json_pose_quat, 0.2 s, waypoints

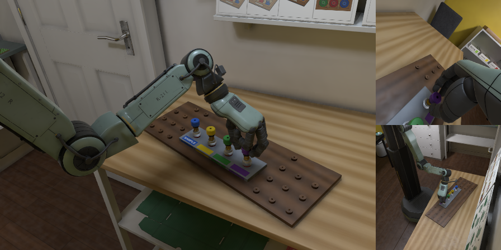R 633 -108 891, -1 0 -100, 34 -94 -1, 28, tips 20 32 148, 31 79 150, 8 80 150, -14 49 73. Base. Camera 142 -632 1473, 43 70 -57, 80 -58 -12
{"arm": {"position": [0.633, -0.108, 0.891], "rotation": [0.002, -0.985, -0.174, 0.006], "gripper": 0.028, "thumb": [0.020, 0.032, 0.148], "index": [0.031, 0.079, 0.150], "middle": [0.008, 0.080, 0.150], "ring": [-0.014, 0.049, 0.073]}, "base": [0.000, 0.000, 0.000]}

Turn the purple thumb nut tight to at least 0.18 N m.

{"arm": {"position": [0.634, -0.108, 0.892], "rotation": [0.002, -0.943, -0.334, 0.001], "gripper": 0.029, "thumb": [0.020, 0.032, 0.149], "index": [0.031, 0.080, 0.150], "middle": [0.008, 0.079, 0.150], "ring": [-0.014, 0.049, 0.079]}}
